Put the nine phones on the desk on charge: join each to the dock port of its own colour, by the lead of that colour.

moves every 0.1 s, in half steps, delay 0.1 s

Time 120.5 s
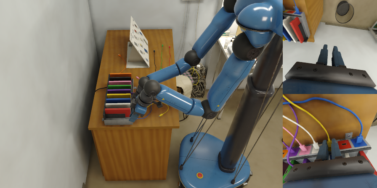C542 R484781524473596499503500400015e571695546 L484721450458591502496500400018e578707453

hold
R492498500
R500498500500500500500
R504498499500500498500
R506498499
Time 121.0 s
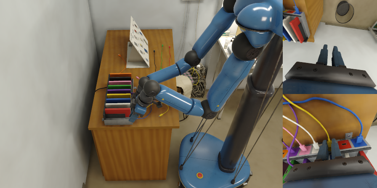C542 R484780524474596499503500400015e572696546 L483722450458591502496500400018e578707453

R508498498
hold
hold
R506498499500500498512
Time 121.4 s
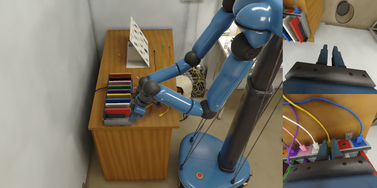C542 R484781524473596499503500400015e572696547 L483722450458591502496500400018e578707453

hold
R508498500
hold
hold
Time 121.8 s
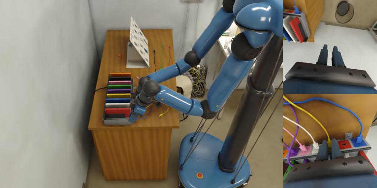C542 R485780524474596499502500400027e573697547 L483722450458591502496500400018e578707453

R502498500
R500488500
R500456500
R506426501500500502494
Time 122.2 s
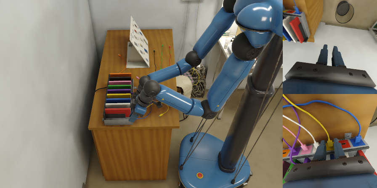C542 R485776524474596499502500400027e575698547 L483722450458591502496500400018e578707453

R514408499500498502500
R528420496502492498500
R546460486503480493500
R561496479504470489500
